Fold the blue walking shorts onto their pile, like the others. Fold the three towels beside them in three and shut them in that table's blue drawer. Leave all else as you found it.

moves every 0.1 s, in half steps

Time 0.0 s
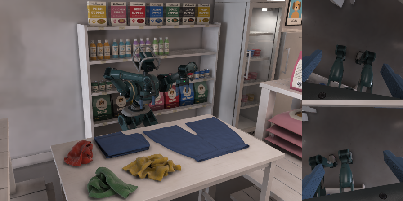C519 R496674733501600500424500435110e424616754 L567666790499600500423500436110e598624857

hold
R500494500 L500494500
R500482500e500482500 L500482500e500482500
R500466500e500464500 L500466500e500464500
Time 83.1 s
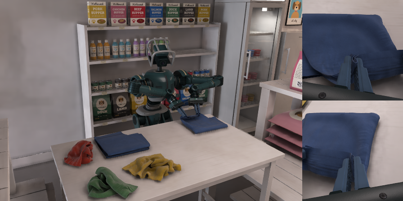C519 R566685713559562448434500425007e473628703 L592685727509562422401500488008e648643813

R488532523500500500500 L488530523
R490524517 L490526517e500510500
R493516513 L493516513
R497510505 L495508507500500500500
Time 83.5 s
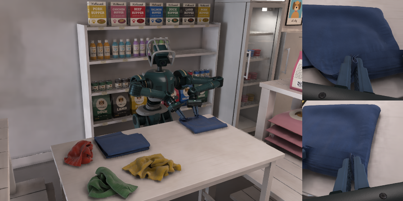C519 R565690717559562448434500425007e475632702 L590690730509562422401500489008e648646814

R499504502500500500500
hold
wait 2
R502492497 L502492497
R503482492 L504482491
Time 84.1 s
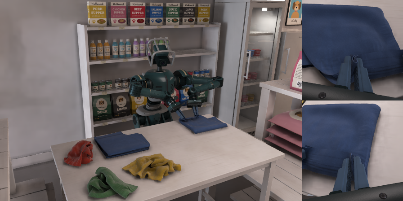C519 R565690716559562448434500425007e475632702 L590690730509562422401500489008e648646814

R508470486 L508470486
R510462480 L510462483
R513452475 L513452478
R514450473 L515448472
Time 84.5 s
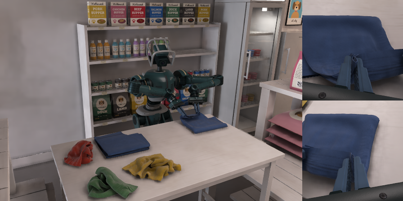C519 R567682713559562448434500425007e473627703 L592682726509562422401500489008e648641814

R516448470 L516448470
R515450469 L518452468
R518452468498500499500 L518454468
R517456466 L519456467
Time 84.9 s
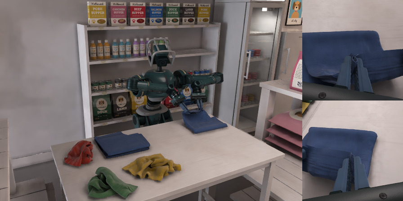C519 R570672706559562448434500425007e470622705 L596672720509562422401500489008e647636813

R518460464 L519458467
R518462464 L518462464
R520468465e504486505 L518468464498498499500
R520472462e504486505 L521472463
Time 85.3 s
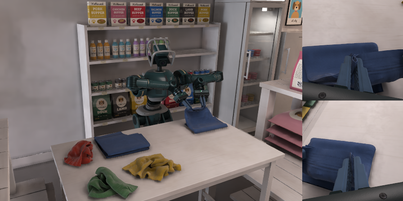C519 R574664699559562448434500425007e470619706 L599664712509562422401500488008e645633810

R522476459e508492503 L523474460
R523478455e509496501 L524476456
R526478450 L526480450
R530478445 L530480445
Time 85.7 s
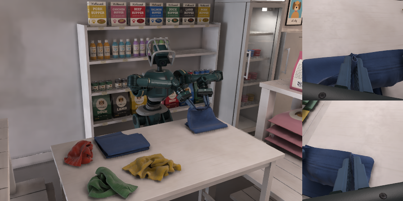C519 R579659689559562448434500425007e472618706 L604659703509562422401500488008e644631806

R531480439 L532482442e485490470
R534480436 L534482438e481488464
R534482436 L535482437
R534482436 L535482437
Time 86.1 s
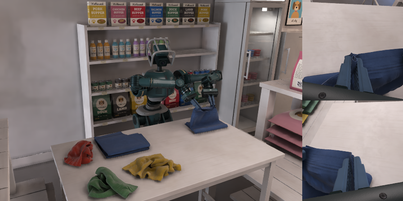C519 R585655676559562448434500425007e477619706 L611655690509562422401500488008e640629799

R533484437498500499500 L534484438
R530484440 L532486442501500498500
R527486445 L527488448
R525488451 L525488454
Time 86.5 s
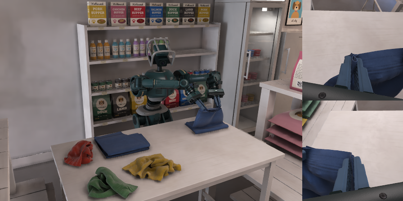C519 R591652663559562448434500425007e485621706 L617652677509562422401500489008e635629790

R521492461 L522490462
R518492468 L516492470
R508496481 L510496483
L503500495
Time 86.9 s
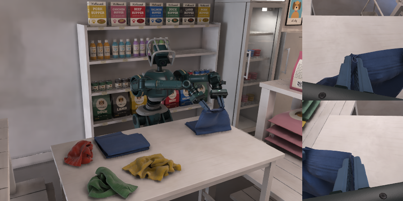C519 R595651657559562449434500425007e490623706 L620650670509562422401500489008e631630785

R492504514 L492504514
R484510530 L485510531
R475514546 L476514547
R470520555 L470518555
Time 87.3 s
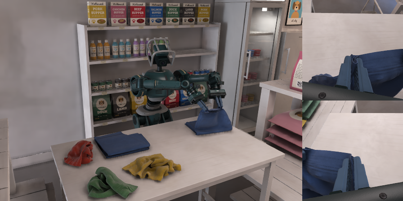C519 R592652662559562448434500425007e486622706 L618652676509562422401500488008e634630790

R467524560 L470522560
R467526560e466488500 L470524560
R470526555 L472526553
R474524547 L475524546
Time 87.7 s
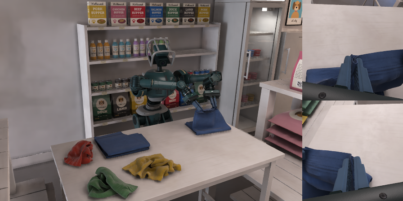C519 R586657675560561448434500425007e478620706 L612657688510562422401500488008e640631798

R476528544 L477526543
R478528541 L478528541
R478530541 L478532541
R478532541 L478534541
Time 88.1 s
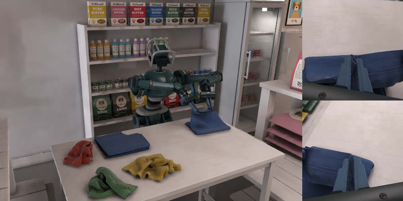C519 R581663683560561448434500425007e474621705 L607663697510562422401500488008e643633803

R479536539502500501500 L479534539
R479536539 L479534539499500502500
R478538538 L480536538e509510519
R480540538 L479540537
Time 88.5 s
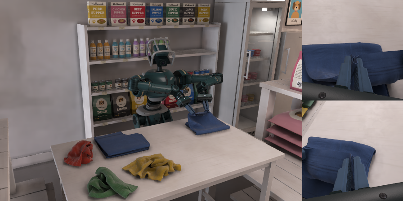C519 R577671692559561448434500425007e472624704 L603671705509561422401500488008e645636807

R482540536 L480540535
R482542536 L482544536
R480544535 L482546536
R481546533 L483546534
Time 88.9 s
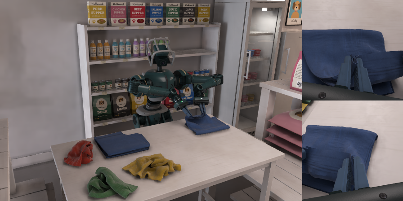C519 R574679699559561448434500425007e472628703 L599680713509561422401500488008e646640809

R484544530e505514496 L484542530
R487538525e507512497 L487536525
R490528517e507514497 L492528519
R493520513 L493522513
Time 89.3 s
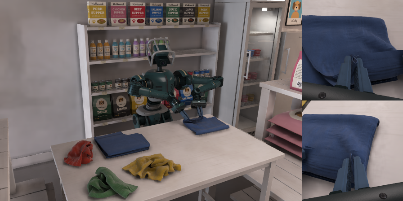C519 R571687705559561448434500425007e473631702 L596687718509561422401500488008e647645811

R497512508
L498504503
L499500502500502500500
hold
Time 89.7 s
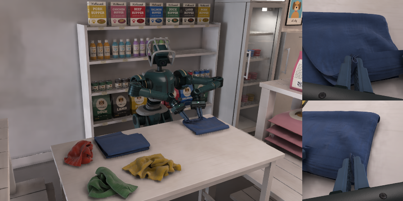C519 R571689705559561448434500425007e474632702 L596689719509561422401500488008e647646811

hold
R500500500 L500502500
R500502500500500500510 L500504500500500500510
R497504500 L500504500
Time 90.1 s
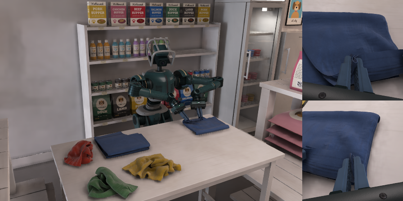C519 R571689705559561448434500425011e474632702 L596689719509561422401500489009e647646811

R497506500500500500522 L499504502500500500524
R496504502 L500502503
R494500505502502501513 L501500508503498500513
R481494516505508506500 L500494524507494500500
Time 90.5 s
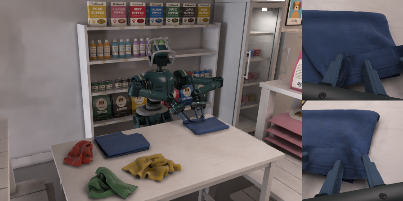C519 R570690706559562448434500425039e473633702 L596690720509562422401500488039e647646811

R470488525510514510505 L497488542513490502505
R464484530511516513500 L501482550517488504500
R466480527511518513500 L506480546517486504500
R478482514512520511500 L510482531515484506500
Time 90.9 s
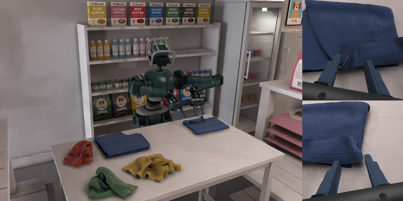C519 R563687712548570447426500433044e475628703 L597687729514570430402500480044e648642814

R490484503514520508500 L513484517513480507500
R498484496513520507500 L515484506513478507500
R498484496513522507500 L515484506513478507500
R498484496513522507500 L517484504513480507500
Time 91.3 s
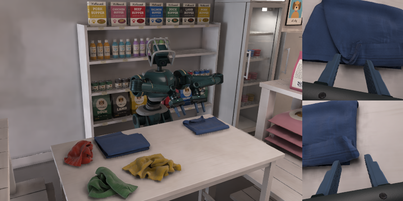C519 R561683712537577448417502445044e478625704 L599683732520577439406498466044e647638812

R498484496513520507503 L515486503513480507503
R499484494513520507500 L515486503513478507500e494476488
R499486494513522507500 L514484505511478508500e490480486
R500486497513522507500 L512484504511480508500e492484487
